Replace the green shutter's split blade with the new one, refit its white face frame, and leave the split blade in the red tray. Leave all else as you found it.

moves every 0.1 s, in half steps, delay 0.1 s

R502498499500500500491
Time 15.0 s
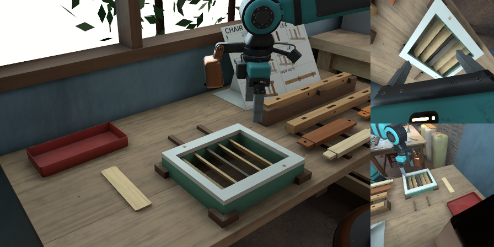C527 R539599461500600500500500400110

R503502490497494507500
R508512477495484518483
R513518464492474527500
R516524457490468534491
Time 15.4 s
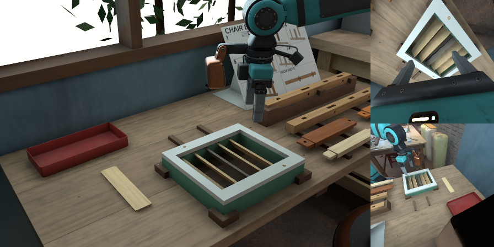C527 R540600459495600498504499400092

R515524452488466535500
R514526451487466536491
R516524450487466536500
R516524450488466538491
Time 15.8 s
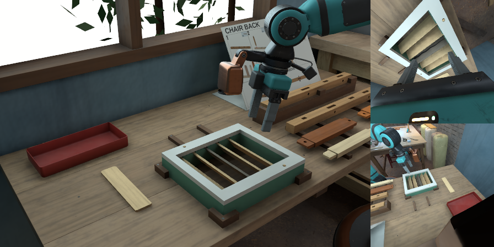C527 R542604451478597490523495403074

R517524451489466537500
R517524451489464537491
R516528450487464536500
R514532446487464536496
